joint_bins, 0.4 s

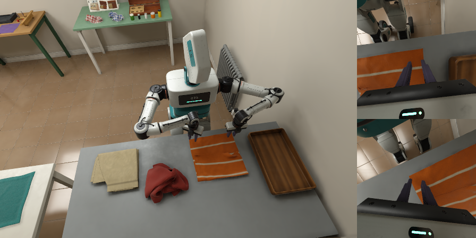R joints 93 21 -88 122 95 -90 -48, 306 -31 56, -2 2 -100, 52 85 1, 32. L joints 93 64 -89 131 99 -94 -111, 315 242 57, -10 0 -100, -4 100 0, 33. Torso joints 267. Base. Camera 886 -160 1143, -58 4 -82, 12 99 -4

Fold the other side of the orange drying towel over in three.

126 124 128 136 124 125 83 52 125 147 129 152 126 130 135 50 128 128 128 128
